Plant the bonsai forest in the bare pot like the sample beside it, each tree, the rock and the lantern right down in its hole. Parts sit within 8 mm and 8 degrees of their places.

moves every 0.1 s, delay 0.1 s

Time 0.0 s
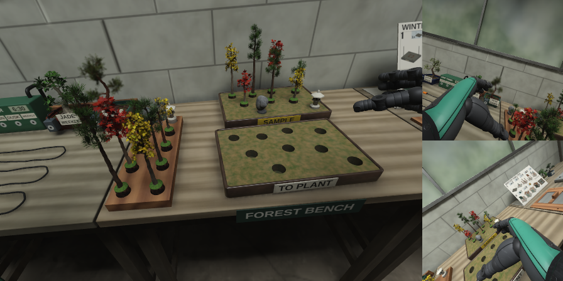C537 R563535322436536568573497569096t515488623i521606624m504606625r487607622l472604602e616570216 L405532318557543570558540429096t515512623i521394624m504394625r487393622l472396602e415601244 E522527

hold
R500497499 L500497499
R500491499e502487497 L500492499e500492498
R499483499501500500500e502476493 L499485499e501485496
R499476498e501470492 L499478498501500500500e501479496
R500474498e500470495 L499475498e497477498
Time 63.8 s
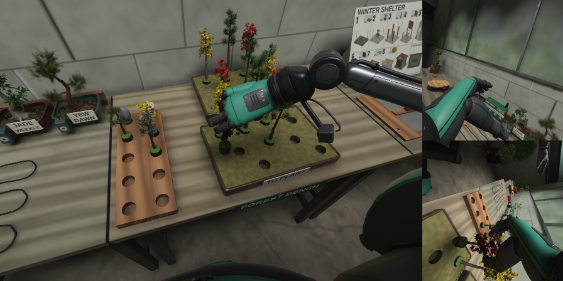C551 R515583333472581552411499454044t516517624i524575625m506575625r490543556l478542551e619547279 L364530255500543590590540481096t515512623i521394624m504394625r487393622l472396602e420597200 E483548

R525505513500498500500
R515506509
R507504504t499512499i499493499m501495499
hold
R501500499
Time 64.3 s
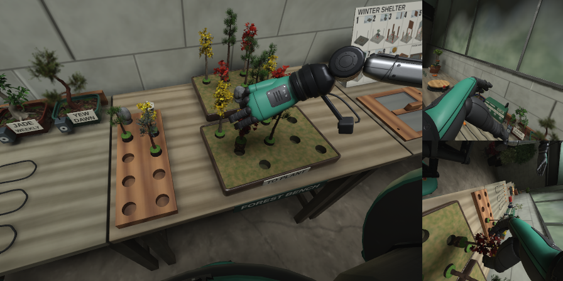C551 R525586338471581552413499451044t515516624i524575625m507575625r490543556l478542551e622530276 L364530255500543590590540481096t515512623i521394624m504394625r487393622l472396602e420597200 E483548

hold
Rt502512498i499494499
hold
hold
R500501499
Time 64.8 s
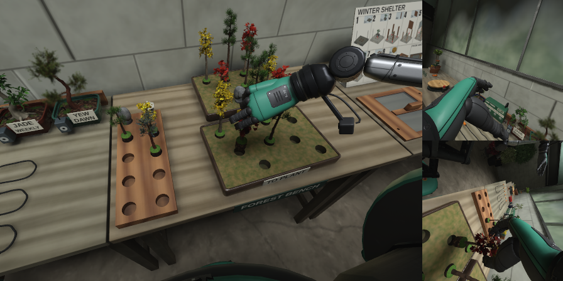C551 R525586338471581552413499452044t515516624i524575625m507575626r490543556l478542551e622529276 L364530255500543590590540481096t515512623i521394624m504394625r487393622l472396602e420597200 E483548

R501503497
R501507497
R500511499
R500515500
R500515500
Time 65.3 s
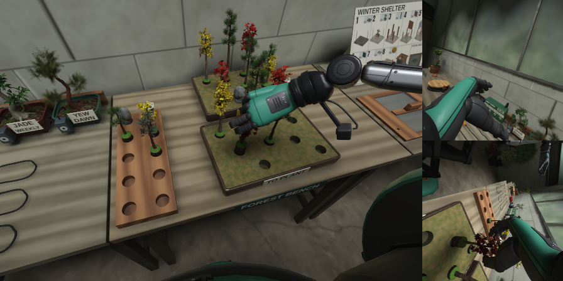C551 R525590337471581552413499451044t515516624i524575625m507575626r490543556l478542551e622529276 L364530255500543590590540481096t515512623i521394624m504394625r487393622l472396602e420597200 E483548

R500514500
R500512499
R500509499
R500505500
hold
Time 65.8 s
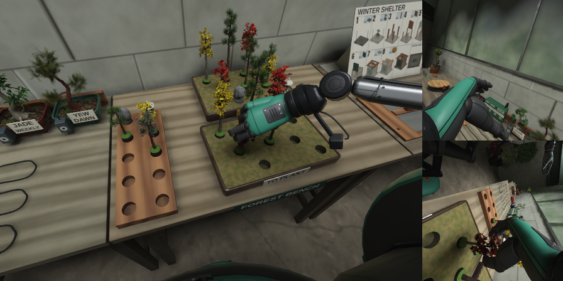C551 R525596337471581552413499451044t515516624i524575625m507575626r490543556l478542551e622535276 L364530255500543590590540481096t515512623i521394624m504394625r487393622l472396602e420597200 E483548

R501501500
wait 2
Rt501509499i499495499m499496499
Rt501503500i500498500m500498500
R501500499t500499500i500501500m500501500
Rt500499500m501502500
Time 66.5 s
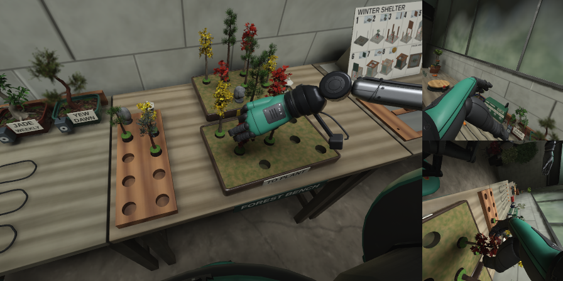C551 R525596337471580552413499451044t515516624i523575625m506575626r490543556l478542551e622535276 L364530255500543590590540481096t515512623i521394624m504394625r487393622l472396602e420597200 E483548

R500500500t500499500i500502500m500502500
Rt500498500i500503500m500503500
Rt500495500i500505500m500506500r500499501l500499501
Rt500497500m500505500r500499502l500499504
Rr500498506l500499503
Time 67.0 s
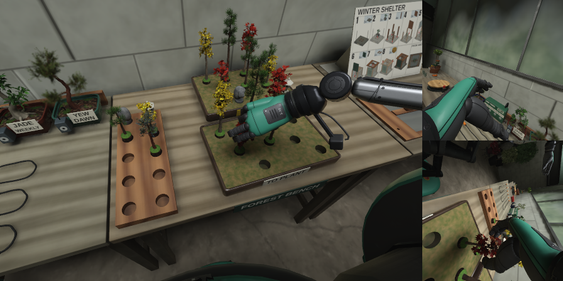C551 R526596337471581551413499451052t515513624i524579625m507580626r490543556l478541551e622535276 L364530255500543590590540481096t515512623i521394624m504394625r487393622l472396602e420597200 E483548

Rr500499504l501498505
Rr500497504l500500503
Rr500498503l500500503
Rr500499503l500500502
hold
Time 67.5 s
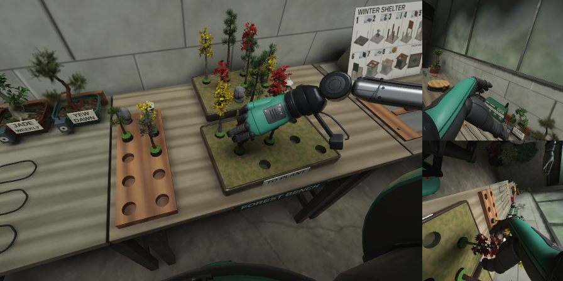C551 R526596337471581552413499451056t515511624i524582625m507583626r490539563l478540557e622535276 L364530255500543590590540481096t515512623i521394624m504394625r487393622l472396602e420597200 E483548

Rr500500502l501500501
Rr500501502l501500501
R501497498
R503491494e502484496 Le500501500
R505484490e504479491
R508477487e504471485
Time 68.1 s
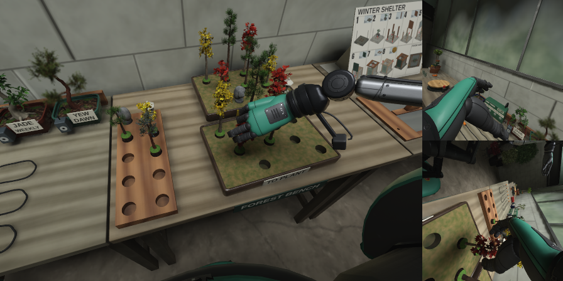C551 R526594336471581551413499451056t515511624i524582625m507583626r490540566l479540559e623531276 L364530255500543590590540481096t515512623i521394624m504394625r487393622l472396602e420597200 E483548

R506477486
R499482487
R489481492
R476485494
R465486497500500500500
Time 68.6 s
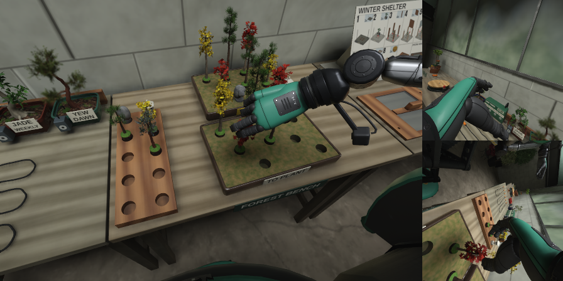C551 R525582329471581552413500451056t515511624i524582625m507583626r490540566l479539559e624520270 L364529254500543590590540481096t515512623i521394624m504394625r487393622l472396602e419597200 E483548

R458487501501501500500
R454488506501502501500e474576536
R452489509501503501500
R450491509501503501500
R450494509
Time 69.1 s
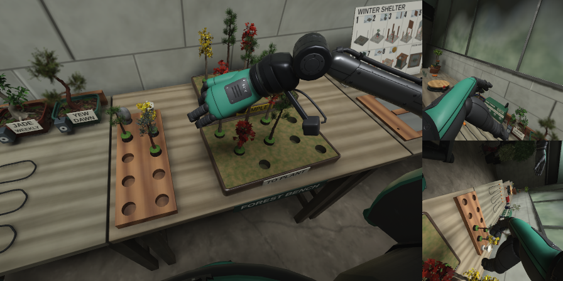C551 R501577331472580553411500454056t515511624i524582625m507583626r490540566l479540559e613552287 L364529255500543590590540481096t515512623i521394624m504394625r487393622l472396602e420597200 E483548

R450495509501502500500
R450497510501502500500
R451499510501502501500
R451501510502502501500
R451502510502502501500
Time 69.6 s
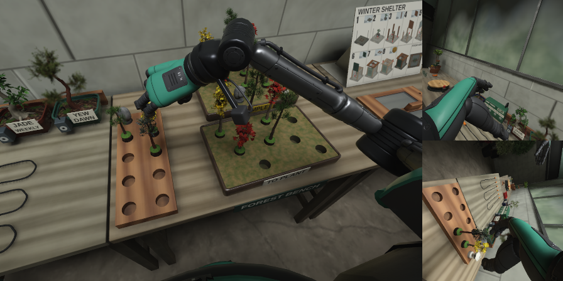C551 R474575337474579555410500457056t515511624i524582625m507583626r490540566l479540559e585566304 L364529255500543590590540481096t515512623i521394624m504394625r487393622l472396602e420597200 E483548

R451504510501502501500
R452508508501502501500
R453512506502502501500
R457517504502502501500
R466522501501502501500
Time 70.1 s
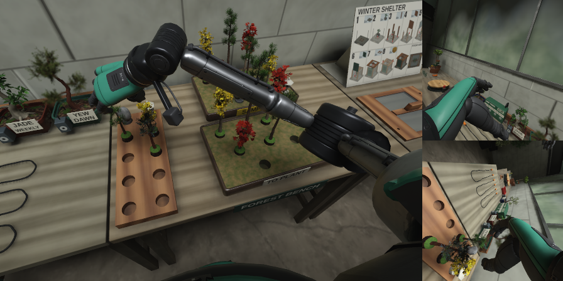C551 R448578341476577558408501461056t515511624i524582625m507583626r490540566l479539559e560569310 L364529255500543590590540481096t515512623i521394624m504394625r487393622l472396602e420597200 E483548

R478524501501501501500
R489522503501500501500
R496515504
R499507503
hold
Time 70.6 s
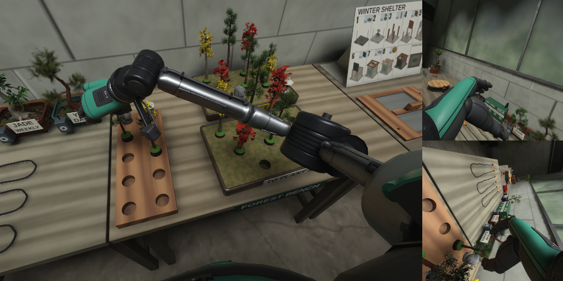C551 R439588342476577560407500463056t515511624i524582625m507583626r490540566l479540559e551572308 L364529255500543590590540481096t515512623i521394624m504394625r487393622l472396602e420597200 E483548

hold
hold
hold
R498506506
R495512512
R493517515
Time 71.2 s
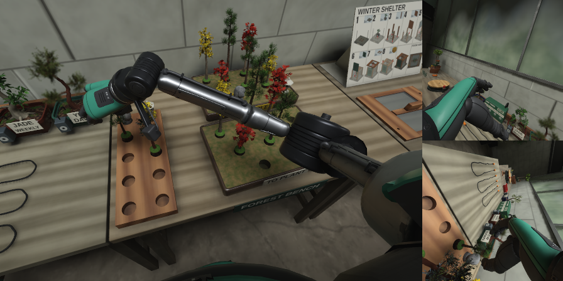C551 R438590344476577560407500463056t515511624i524582625m507583626r490540566l479540559e551572308 L364529255500543590590540481096t515512623i521394624m504394625r487393622l472396602e420597200 E483548

R493518515501500501500t500502500i500498500m499498500
R495516513t501505500m499497499
R496512509t500502500i500499500m500498500
R498507505t500504500i500498500m500498500
Rt500499500i500500501m501500500
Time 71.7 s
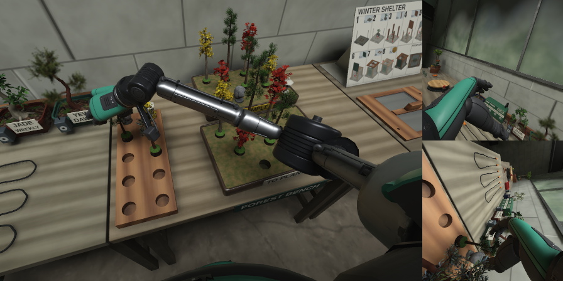C551 R435598351476576560407500463051t515514624i524580625m506580625r490540566l479540559e547573307 L364529255500543590590540481096t515512623i521394624m504394625r487393622l472396602e420597200 E483548

Ri500501500m500501500
Rt500502500i500497500m500497500
Rt500505500i500494500m500495500
Ri500495500m500495500
Rt500505500i500494500m500495500
Rt500499500i500499500m500495500
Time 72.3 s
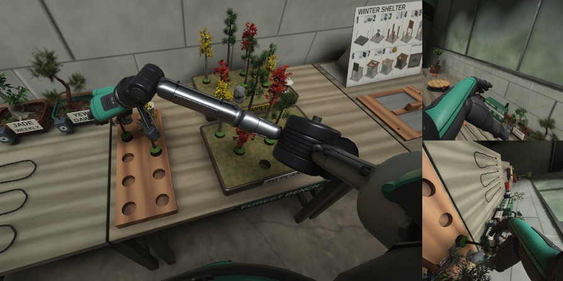C551 R435598351475576560407500463044t515517625i524576626m507576625r490540566l479540559e547573307 L364529255500543590590540481096t515512623i521394624m504394625r487393622l472396602e420597200 E483548

Rt500502500i500498500m500499500
Rt501508499i500497499m500499499r500500499l500500499
Rt501514498i499495499m500497499r500500497l500500497
Ri499494499
Rt500512498i499492499m500494499r500500497
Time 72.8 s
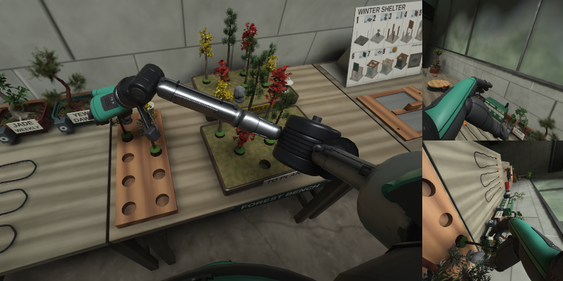C551 R435598351475576560407500463042t515517625i524575626m507575625r490540565l479540559e547573307 L364529255500543590590540481096t515512623i521394624m504394625r487393622l472396602e420597200 E483548

Rr500500497l501501498
Rl501501498
Rr500500497l500501498
R500498500
R500491500r500501497l500500498
R500483500
R500477500l500501498
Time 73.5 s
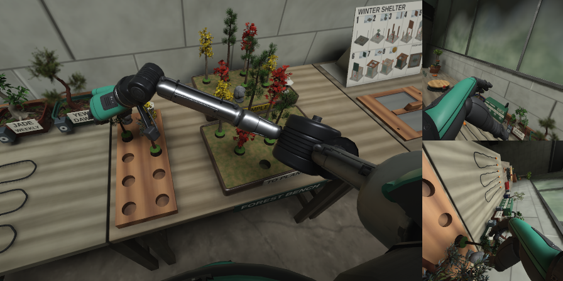C551 R435596351475576560407500463041t515519624i524575626m507574625r491540559l479541554e547572307 L364529255500543590590540481096t515512623i521394624m504394625r487393622l472396602e420597200 E483548

R501473501r499501498l500501498
R499464503t501510498i500493499m499494498
R499457506
R501452510r500502499
R505450514
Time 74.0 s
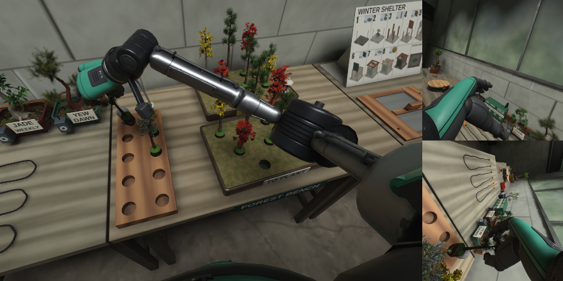C551 R435580352475576560407500463035t515522624i524572625m506571625r490542556l478542551e545566311 L364529255500543590590540481096t515512623i521394624m504394625r487393622l472396602e420597200 E483548

R511451517499501500500
R518454519
R526458520500501500500
R532463520500502500500
R537468520500502500500
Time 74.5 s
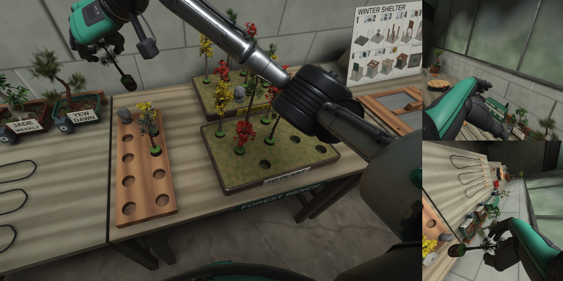C551 R443554361476576560407500464035t515522624i524572625m506571625r490543556l478542551e546553316 L364530255500543590590540481096t515512623i521394624m504394625r487393622l472396602e420597200 E483548

R541471519500502500500
R545476517500502500500
R547479516500502500500
R548483515500502500500
R549486514
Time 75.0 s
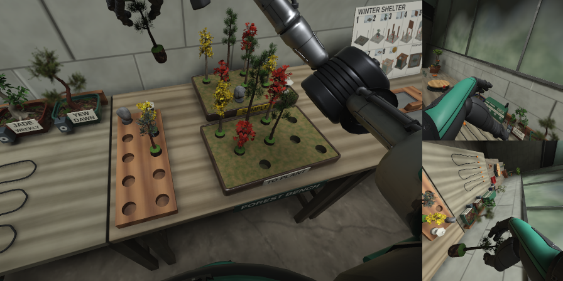C551 R465540371478576561406499467035t515522624i524572625m506571625r490543556l478542551e558548318 L364529255500543590590540481096t515512623i521394624m504394625r487393622l472396602e420597200 E483548

R550489513500502499500
R551491512
R552494510500502500500e533499492
R552496509500502500500e533498491
R553498508500502499500
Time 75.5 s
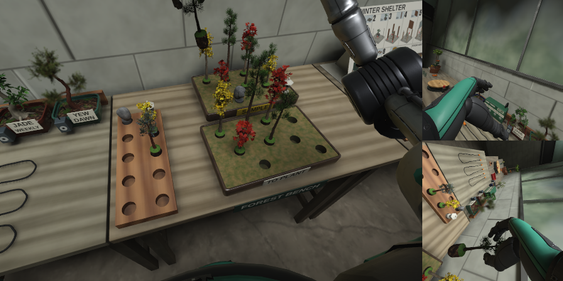C551 R493534378480576562405499470035t515522624i524572625m506571625r490543556l478542551e575547316 L364530255500543590590540481096t515512623i521394624m504394625r487393622l472396602e420597200 E483548

R553500507500502499500
R553503506499502500500
R552505505499502500500
R552507503500502500500
R552510501500502499500
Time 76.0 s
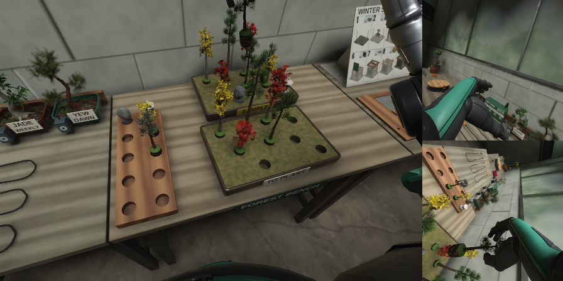C551 R522535382482576562404499474035t515522624i524572625m506571625r490543556l478542551e591548309 L364529254500543590590540481096t515512623i521394624m504394625r487393622l472396602e420597200 E483548

R551513500500502499500
R550515499500502500500
R549519497500502500500t500511498i498493498m501496499
R547523495500502499500
R544528493499502499500e527496468
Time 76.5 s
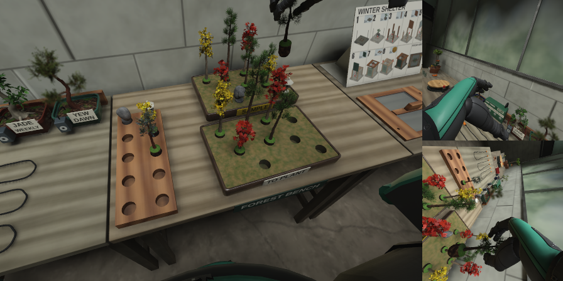C551 R550543383484576563403499477035t515522624i524572625m506571625r490543556l478542551e606550296 L364529254500543590590540481096t515512623i521394624m504394625r487393622l472396602e420597200 E483548

R540531492499502499500e525495467
R534535490500502499500e516508471
R528540488500502500500e508521474
R521546486
R514549486499501499500
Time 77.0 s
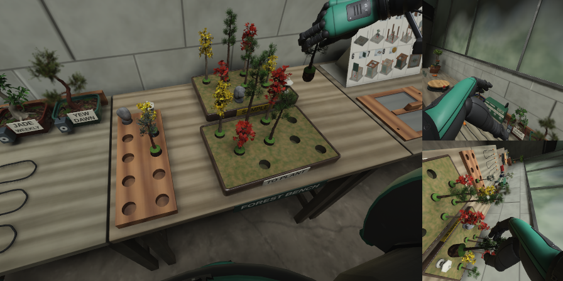C551 R570561378487576564402499481035t514522624i523571625m507571625r490543556l478542551e617553280 L364530255500543590590540481096t515512623i521394624m504394625r487393622l472396602e420597200 E483548

R508547488499501499500
R503542490
R500533493
R499524497
R500513499
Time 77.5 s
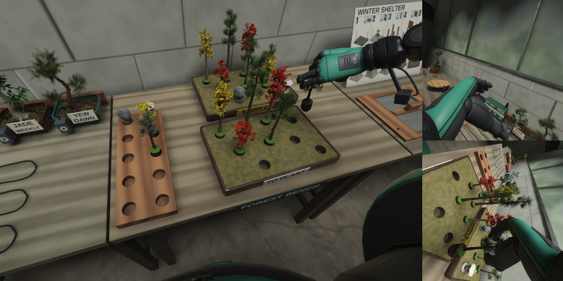C551 R574584372488576564402499482035t514522624i523571625m507571625r490543556l478542551e615567270 L364530255500543590590540481096t515512623i521394624m504394625r487393622l472396602e420597200 E483548

hold
Rt502511498i500494499
hold
hold
R499500500499500502500
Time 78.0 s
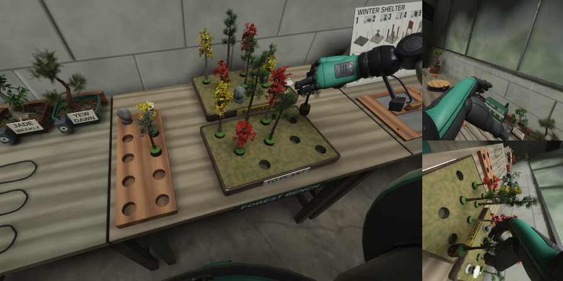C551 R574588372488576563402499482035t515522624i524572625m507571625r490543556l478542551e614568269 L364530255500543590590540481096t515512623i521394624m504394625r487393622l472396602e420597200 E483548

R499501501498499504500
R499502502497498506500
R499501503496497507500
R498502503495497508500
R498502503495497509500
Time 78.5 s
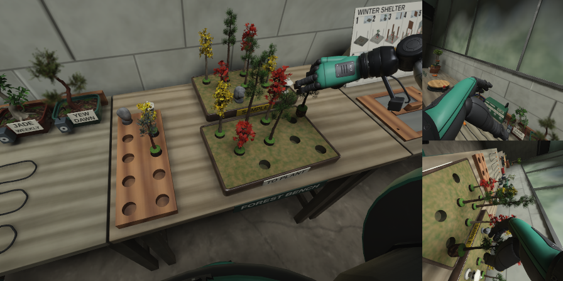C551 R573588373480578559403491479035t515522624i524572625m507571625r490543556l478542551e613569272 L364530255500543590590540481096t515512623i521394624m504394625r487393622l472396602e420597200 E483548

R499503502496497508500
R499502501497498505500
R499500500498499503500
hold
R500500500
